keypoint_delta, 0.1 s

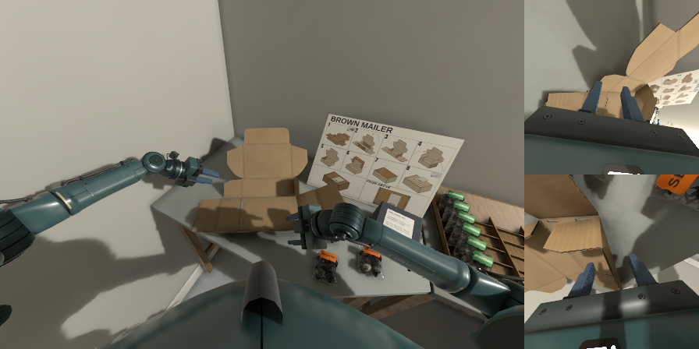R 91 498 280, -42 83 37, 2 41 -91, 60. L -190 466 480, 66 65 38, 69 -72 4, 35. Base. Head 0 43. Camera 560, 0 68 73, 100 0 0

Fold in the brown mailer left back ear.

R489523511499499500499499500 L500500500 B500500500
